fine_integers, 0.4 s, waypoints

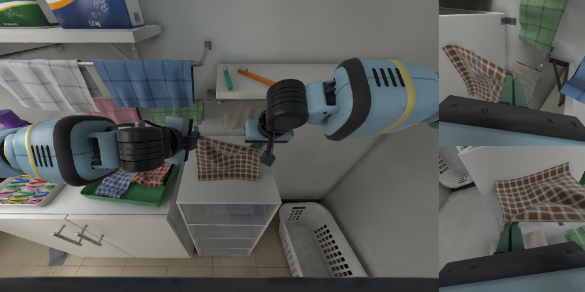R 499 -123 1081, 46 0 -89, 1 100 0, 3. L 507 75 1111, 81 -29 -51, 48 -18 86, 2. Base. Head 0 43. Camera 153 0 1397, 73 0 -68, 0 -100 0
49864,-12320,108146,79,26593,15,253,50683,7472,111127,18051,12555,7172,186,0,0,0,6,7489

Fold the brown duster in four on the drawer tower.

51811,-12234,105067,64,26380,-44,0,53192,7483,108378,17784,12943,7464,12,-4,9,1,-15,7485
